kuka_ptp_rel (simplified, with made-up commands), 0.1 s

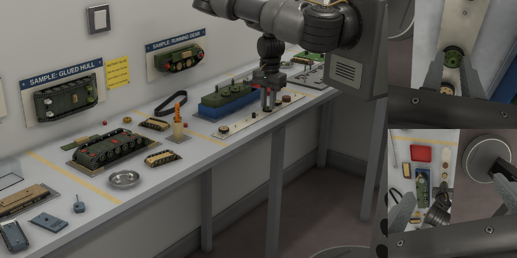R joints 163 -3 -139 82 -51 78 -137, 457 -77 507, 0 0 -100, -79 -61 0, 110. L joints 98 20 -117 123 -66 -7 119, 408 155 28, 0 0 -100, 95 33 0, 23. Torso joints 691. Base. Camera -904 1157 694, 80 -43 -42, -48 -88 -2

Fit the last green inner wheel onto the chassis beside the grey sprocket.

R: PTP_REL {A1 0.03, A2 0.05, A3 0.03, A4 0.06, A5 -0.01, A6 -0.03, A7 0.01}
L: PTP_REL {A1 0.03, A2 -0.09, A3 0.04, A4 0.01, A5 -0.03, A6 0.03, A7 0.10}
L: GRIP(9.0)
